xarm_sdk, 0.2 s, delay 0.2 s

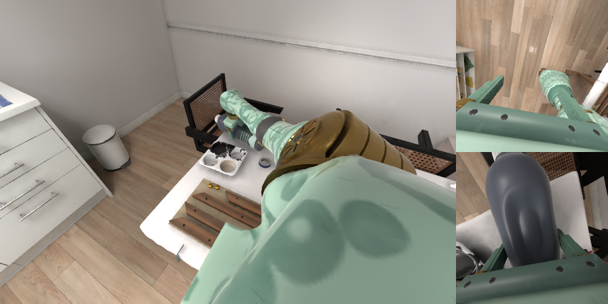R 406 -728 791, -1 -33 -94, -21 -92 33, 89. L 386 432 1182, 0 0 -100, 0 -100 0, 110. Base. Head -62 45. Camera 109 -72 1363, 33 -62 -71, -88 -47 0
right.set_servo_cartesian([405.5, -728.4, 791.0, 160.7, -3.2, -11.5])
right.set_gripper_position(685)
left.set_servo_cartesian([385.8, 432.3, 1181.6, -180.0, 0.0, 0.0])
left.set_gripper_position(850)
base.move(0.0, 0.0, 0.0)
head.move(-61.7, 45.4)

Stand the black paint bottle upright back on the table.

right.set_servo_cartesian([405.4, -721.9, 827.6, 160.6, -3.4, -11.5])
right.set_gripper_position(649)
left.set_servo_cartesian([385.6, 432.5, 1181.7, -180.0, 0.0, 0.0])
